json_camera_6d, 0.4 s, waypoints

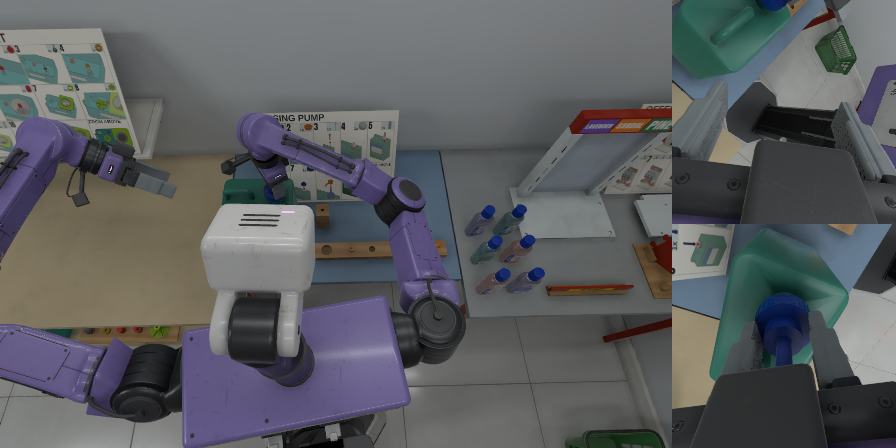R -158 -96 957, 0 44 90, 54 76 -37, 43. L -367 -88 807, 74 30 60, 49 36 -79, 94. Base. Camera 1096, 0 -44 -90
{"right": {"position": [-0.158, -0.096, 0.957], "rotation": [0.840, -0.487, 0.239, 0.542, 0.757, -0.365], "gripper": 0.043}, "left": {"position": [-0.367, -0.088, 0.807], "rotation": [0.457, -0.881, -0.123, 0.488, 0.364, -0.793], "gripper": 0.094}, "base": [0.000, 0.000, 0.000]}

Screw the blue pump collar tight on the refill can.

{"right": {"position": [-0.158, -0.096, 0.957], "rotation": [0.834, -0.495, 0.242, 0.551, 0.751, -0.363], "gripper": 0.003}, "left": {"position": [-0.367, -0.088, 0.807], "rotation": [0.457, -0.881, -0.123, 0.488, 0.364, -0.793], "gripper": 0.094}, "base": [0.000, 0.000, 0.000]}
